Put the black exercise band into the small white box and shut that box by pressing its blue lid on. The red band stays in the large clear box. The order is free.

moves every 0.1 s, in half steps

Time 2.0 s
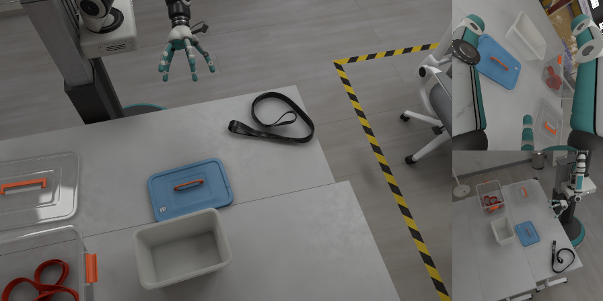C560 R464739467511541410401499488158t500410647i585472647m553573647r447573647l415472647e397632534

hold
R506502500501504498500t500504500i496501500m498497500r502497500l504501500
R518510503506512494500t500507500i493502500m496494500r504494500l507502500
R533520507511522488500t500510500i491503500m494492500r506492500l509503500
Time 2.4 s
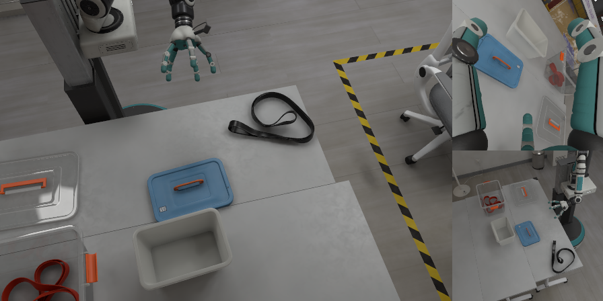C560 R467740467507544410400503494153t500415647i580474647m550568647r450568647l420474647e400632534

R547528509516532483500t500510500i490503500m494491500r506491500l510503500
R560534513518542478500t500509500i490504500m494491500r506491500l510503500
R569540514521548473500t500506500i490504500m494491500r506491500l510504500
R572544516522548468500t500505500i490504500m493491500r507491500l510504500
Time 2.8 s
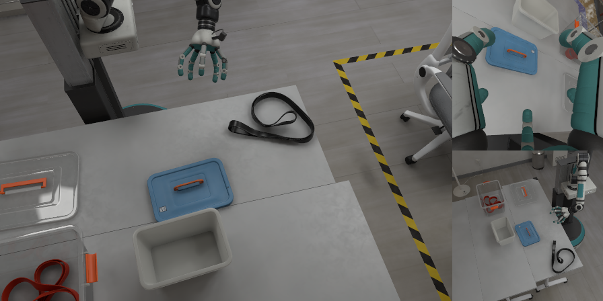C560 R479749471488556418405519527129t500426647i568478647m542558647r458558647l432478647e417637532

R571542514523548466500t500505500i490503500m493491500r507491500l510504500
R571542514522548464500t500507500i489503500m493491500r507491500l510503500
R569542513521548460500t500508500i489503500m493491500r507491500l511503500
R569542513523546458500t500508500i489503500m493491500r507491500l511503500
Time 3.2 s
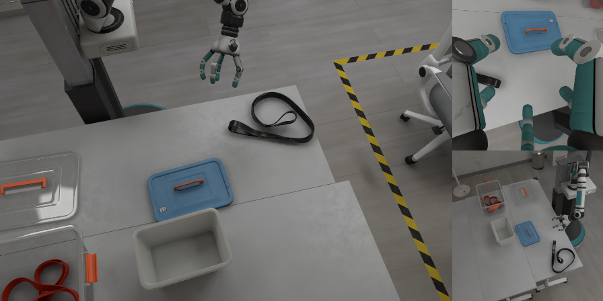C560 R495759474479573434429535561105t500434647i556482647m534547647r466547647l444482647e431645529

R567540513524544455500t500508500i490503500m497496500r503496500l510503500
R567540513525544453500t500509500i496502500m497496500r503496500l504501500
R567542515525542451500t500509500i496501500m498497500r502497500l504501500
R567542513526540448500t500509500
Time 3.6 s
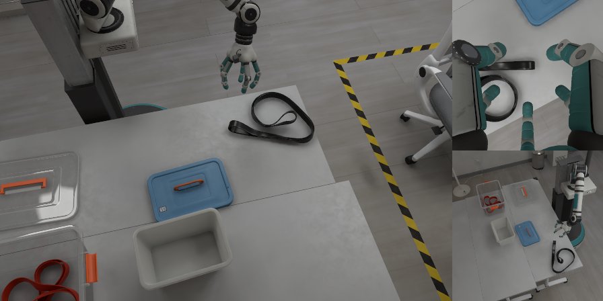C560 R510769478489588454467540585090t500445647i549484647m531542647r469542647l450484647e437650525

R565542514530540447500t500504499i491503498m495493498r505493498l509503498
R565542514533538450500t500514497i478507494m486480494r514480494l523508494
R565544516535536452500t500501500i499500500m499499500r501499500l501501500
R565544514537534455500i507498501m504505501r496505501l493498501
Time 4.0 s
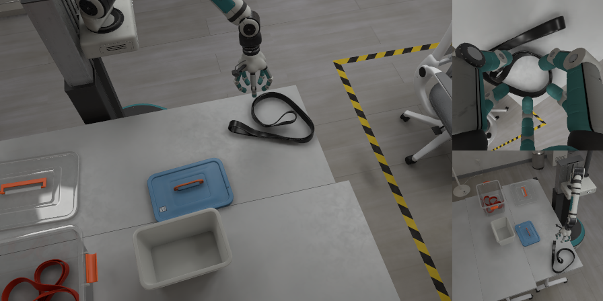C560 R523777481509596474501526597064t500455645i535488644m522530644r478530644l465489644e440654520

R565542514540534461500
R565542514542534466500t500498500i507498501
R565544514544536472500
R567546513546536480500
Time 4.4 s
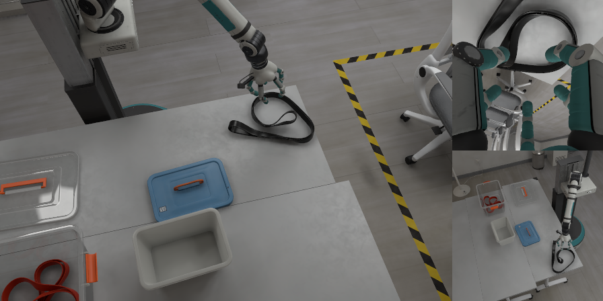C560 R541788485531595500534489593085t500449646i548484647m530540646r470541646l452485646e446662513

R567546513546538488500
R567546515544540495500
R568544517544542501500
R562542517540540502500
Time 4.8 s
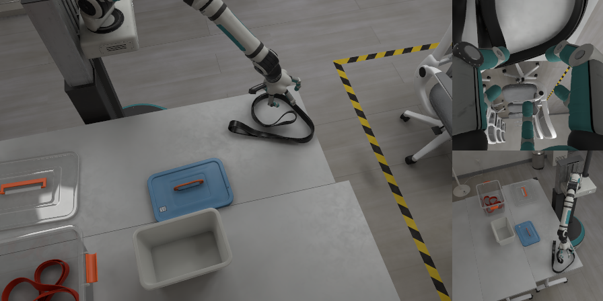C560 R556798489536591520559461571085t500449646i548484647m530541646r470541646l452485646e456678507

R555538515534538500500
R541528512522532497500
R528518510513522496500
R514508506507512496500
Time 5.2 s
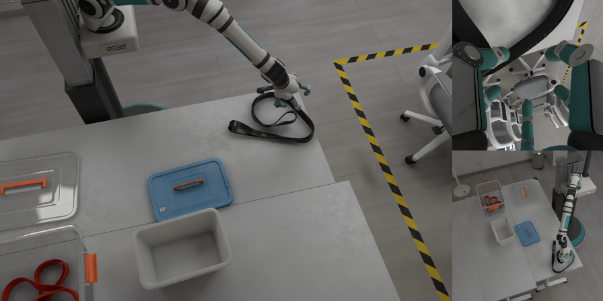C560 R565804491542587526571451550085t500449646i548484647m530541646r470541646l452485646e460690506

R503504503
hold
R496498501500500500500
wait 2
R501506504t500504500i496501500m498497500r502497500l503501500
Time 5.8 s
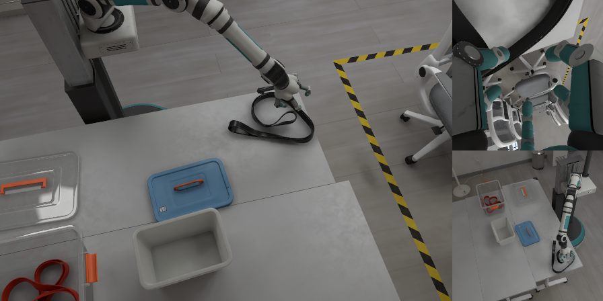C560 R565804491543587526571450549085t500449646i548484647m530541646r470541646l452485646e461691506

R504520505t500505500i495502500m497496500r503496500l504501500
R508540506500498500500l504501500
R512554507t500505500i495502500m497496500r503496500l504501500
R511560509t500505500i495502500m497496500r503496500l504501500
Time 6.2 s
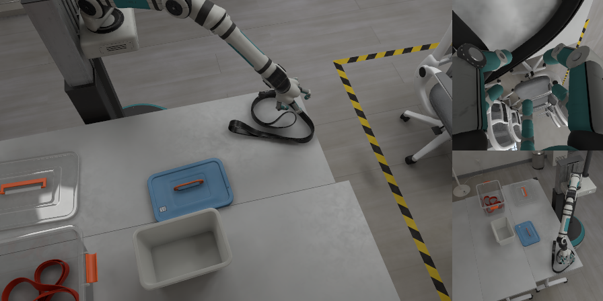C560 R567812492542587526571450550075t500454646i543486647m527537646r473537646l456486646e463698506

R509558508t500505500i495501500l504501500
R506548505499498498500t500505500i495501500m497497500r503496500l504501500
R501538502t500505500i495501500m497497500r503497500l504501500
R498522501t500505500i495502500m497497500r503497500l504501500
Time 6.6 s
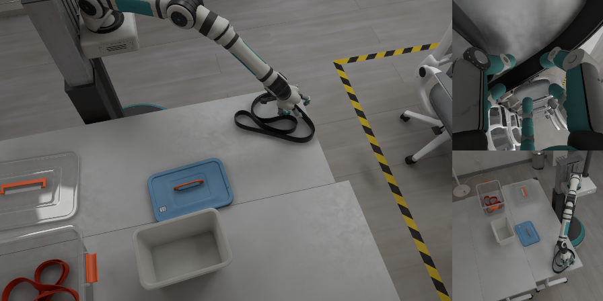C560 R569822493542587527570450551063t500462646i537488647m524533646r476533646l460487646e465708506

R498516501t500504500i495502499m498496500r503497500l504502500
R500510500t500503500i495502499m498496500r502496500l504502500
R500508500t500503501i495502500m498496500r502496500l504502500
R501508502t500503500m497497500r502496500l504501500
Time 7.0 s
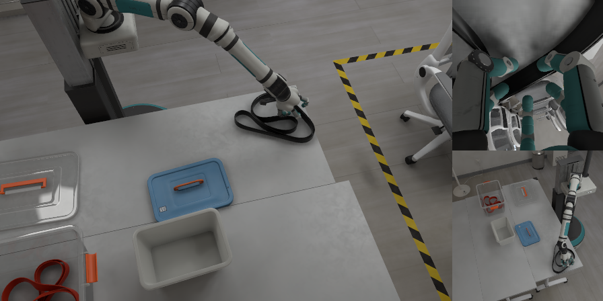C560 R568824493542587526571451551054t500467646i532490646m521529646r479529646l465489646e465710506

R502508501t500503500i496501500m497497500r503497500l504501500
Rt500504500i496501500m497497500r503497500l504501500
R500506500t500503501i495501500m498496500r503497500l504501500
R500508500t500503501i496501500m498496500r502496500l504501500
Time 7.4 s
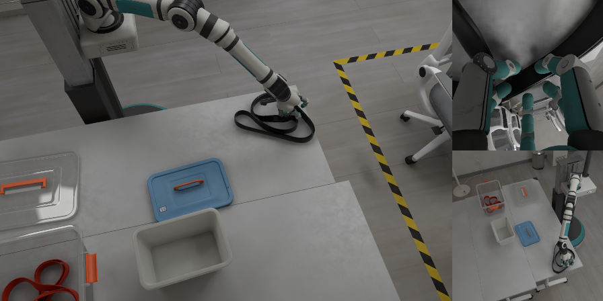C560 R569825493542587526571451551044t500472646i527491646m518525646r482525646l468491646e465711506

R500508500t500503500i496501500m498496500r502496500l505500500
R498506501502500499500t500505500i496502500m497497500r502496500l505500500
R499506502t500505500i496502500m497497500r503497500l505499500
R499508502i495502500m497497500r503496500l505499500
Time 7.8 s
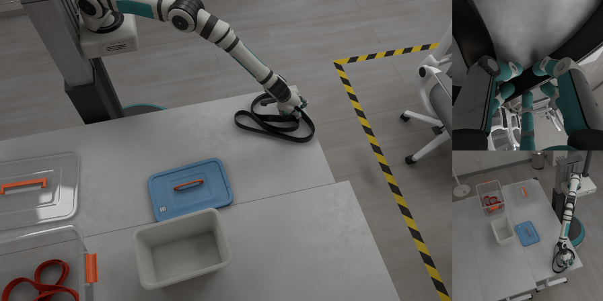C560 R569826493542587526571450551036t500476647i524492647m516522647r484522647l471494647e465712506

R501510502t500505500i495502500m497496500r503496500l506498500
R499512502t500505500i494501500r503495500
R499514502t500505500i498500499m499499499r501498499l507498499
Rt500506500l503497499
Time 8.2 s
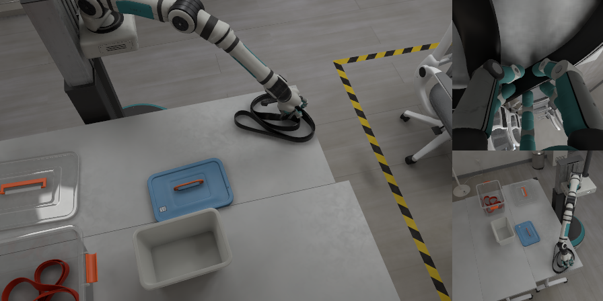C560 R570826494543587526570450551033t500480647i523494648m516522648r484522648l472495647e465713506

Rt500506499
Rt500507499
Rt500507499m500498499
R496510501r501498499l502496500
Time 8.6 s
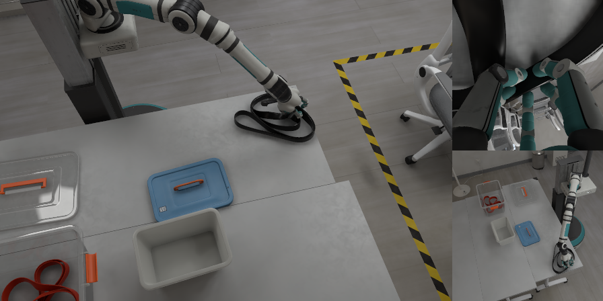C560 R570827494543587526570450551030t500486647i523494647m516523647r484523648l471496647e465714506

R496506501t500505500i499499500
R496504501t500505500m500499500
R498500501t500506500
R496492499t500506499
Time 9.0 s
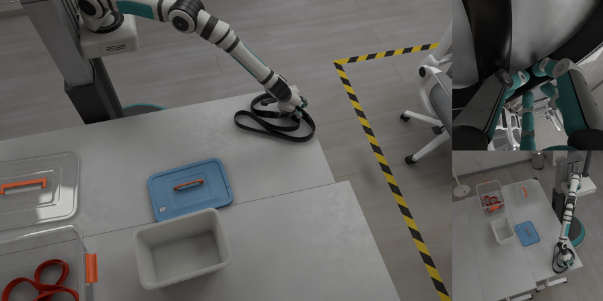C560 R570826494542587526570450551028t500490647i523493647m516523647r484523647l471495647e465713506

R493482498t500507499
R490464495t500507500
R488446493i498501499m499498499r501498499
R487434491t500513491i480507490m488483490r512483490l521506490
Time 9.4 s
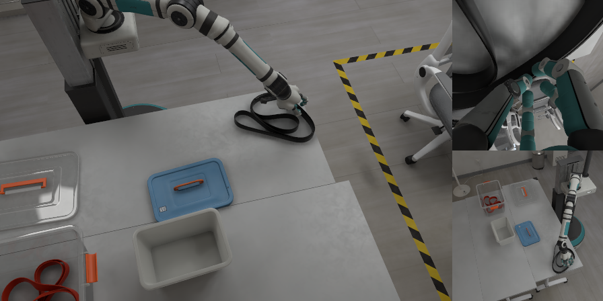C560 R569820493542587527571450550020t500498648i522493647m516522647r485521647l473492647e464706506

R484428490t500501500i498501500m499498500r501498500l503500500
R484428490t500499501i498501501m499498501r501499501l503500501
R486434494t500493504i502499504m502502504r499502504l497499504
R488450495t500495500m499499502r501499502l502501502
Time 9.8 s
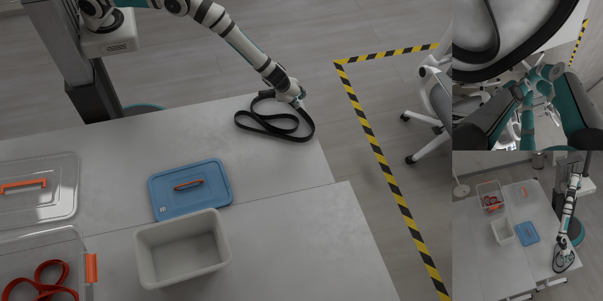C560 R566806491543587527570450550012t500500647i517495646m513517646r488517646l479493646e461693505

R491464497i496501500m498497500r502497500l504502500
R495478497i495502500m497496500r503496500l505502500
Rt500498500i495502500m497496500r503495500l506502500
Ri495502500m497496500
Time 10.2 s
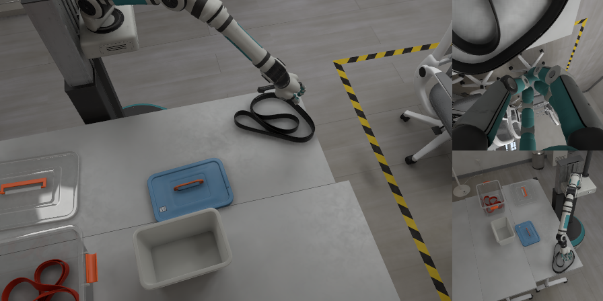C560 R565801490542587527571450550008t500497646i513495648m510514647r491513647l484495647e460689505

Ri493502499m497496500r503495500l506502500
R496498501i492503499m496495499r503495499l506502499
Ri491503500r504495499l507502499
Rt500490500i499501502m505507500r495507500l492497500
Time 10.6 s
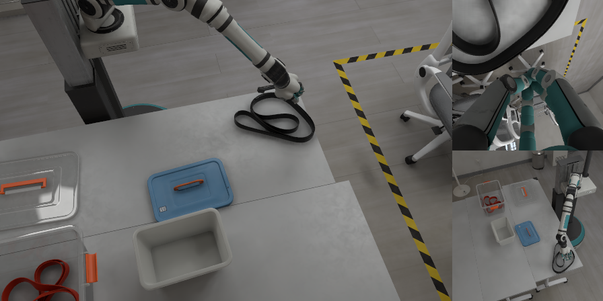C560 R565801490542587527571450550002t500496646i512496650m507510647r493509647l487496648e460689505

Rt500489501i508498501m505507501r495507501l492497501
R498498501t500489500i508498501m505507500l492498500
Rt500489499i508498501m505507500r495507500l492498500
Rt500489498i508497500m505507499r495507499l492498499
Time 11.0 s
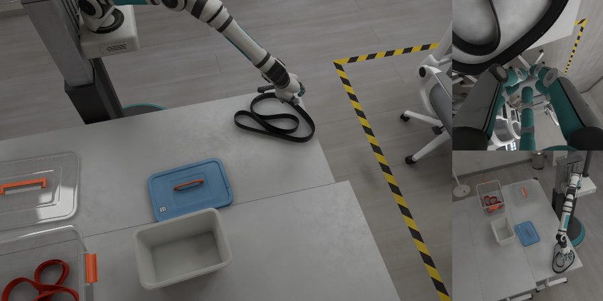C560 R565801490542587527571450550021t500484646i518494652m512517647r488516648l479493648e460689505

Rt500488498i508497500m505507499r495507499l492498499
Rt500483501i508497500m505507499r495507499l492497499
Rt500480502i508497500m506508500r495507499l492497499
Rt500479502i508498499m506509501r495508500l492497499
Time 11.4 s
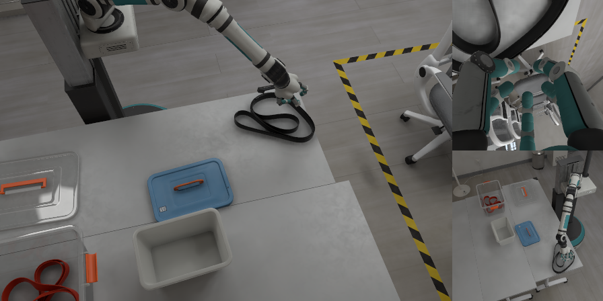C560 R565801490542587527571450550047t500466646i527491652m518525646r483524646l470490647e460689505

Ri508498499m507510501r494509501l490497500
Rt500492500i508498499m507510501r493510501l489496500
Ri508497498m507510500r493510500l488496500
Ri507497498r494509500
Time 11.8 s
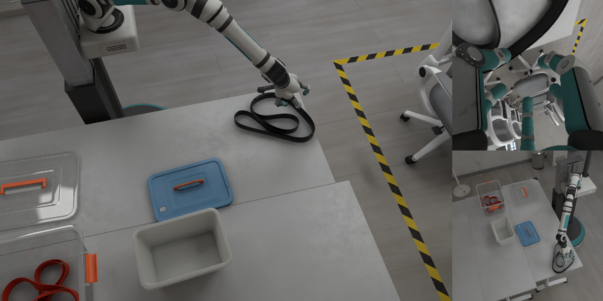C560 R565801490542587527571450550074t500451647i535489650m526536647r475534647l459486647e460689505

Ri507497498
Ri507498498
R496496501i508498498r499501500
hold
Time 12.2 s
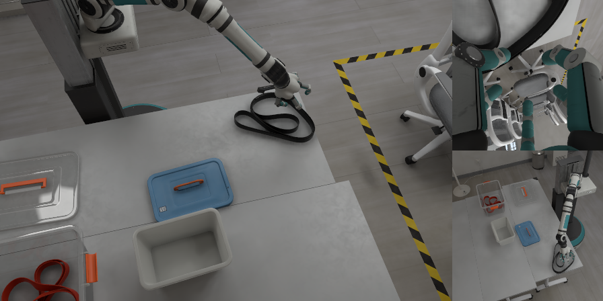C560 R565801490542587527571450550082t500451647i543486648m529540647r472540647l454485647e460689505

hold
R498496501
hold
Rt500501500i499500500r500499500
R499504502499498502500t500502500i498501500m499498500r501498500l502501500
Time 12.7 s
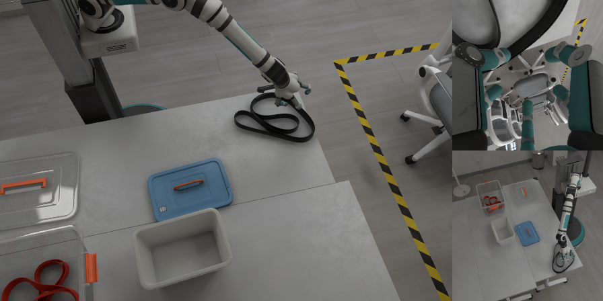C560 R565801490542587527571450550082t500451647i547485647m529540647r472539647l454485647e460689505

R502516506495498504500t500506498i491503498m495493498r505493498l508503498
R507532510492496507500t500501500i498500500m499499500r501499500l501501500
R512542513489494512500
R513550517486492515500t500498501i503499501m501502501l497499501
